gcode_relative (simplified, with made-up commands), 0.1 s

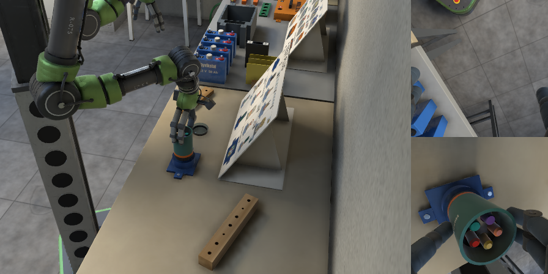R 258 -196 957, -25 -31 -92, -57 -72 40, 58, tips 0 -38 145, 12 37 147, -12 38 147. L 272 420 1042, 0 0 -100, -51 86 0, 126, tips 0 75 145, 12 -74 147, -12 -74 147. Base. Camera 35 -1206 1802, 22 74 -64, 96 -28 0

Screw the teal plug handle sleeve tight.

T1 G91 G1 X0.0 Y0.0 Z0.0 A0.0 B0.0 C0.0 S56.3
T1 M100 (thumb) 0.0 -1.0 0.0
T1 M100 (index) 0.0 2.0 0.0
T1 M100 (middle) 0.0 2.0 1.0
